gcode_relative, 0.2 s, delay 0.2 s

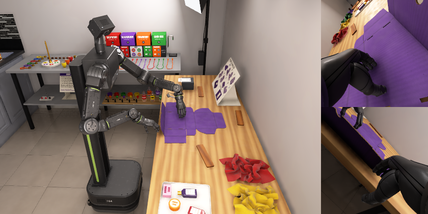R 387 -182 33, 20 4 -98, 96 16 21, 57, tips 12 4 104, 18 74 106, 3 74 105, -10 75 102, -23 75 92. L 569 55 15, 1 0 -100, -26 97 0, 50, tips 12 -8 104, 18 -71 105, 3 -70 105, -10 -71 102, -23 -72 92. Base. Camera 567 -1558 1037, -7 86 -51, 100 7 -3

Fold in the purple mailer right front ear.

T1 G91 G1 X12.6 Y-2.7 Z2.7 A0.0 B0.0 C1.0 S57.6
T2 G91 G1 X0.0 Y0.0 Z0.0 A0.0 B0.0 C0.0 S51.5
